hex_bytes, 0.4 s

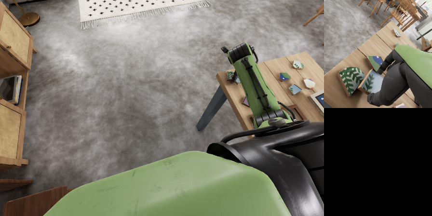R 385 637 474, 4 100 -8, 91 0 41, 31, tips 15 15 124, 15 76 125, 6 45 63, -10 43 55. Base. Head -17 64. Camera 683, 0 90 43, 100 0 0

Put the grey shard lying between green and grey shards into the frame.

7C36F57B266D7492FBD6D800800800800800800800800800800800800800800800800800
